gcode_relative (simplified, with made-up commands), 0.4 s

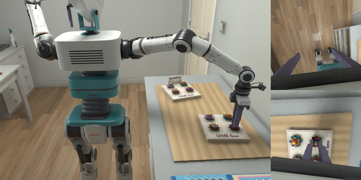R -208 -727 909, 0 0 -100, -99 13 0, 21. L 418 136 1280, 0 0 -100, 0 -100 0, 128. Base. Camera -1089 -287 1560, 89 4 -46, 3 -100 -3

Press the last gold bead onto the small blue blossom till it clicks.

T1 G91 G1 X-0.4 Y0.1 Z-1.3 A0.0 B0.0 C0.0 S0.1
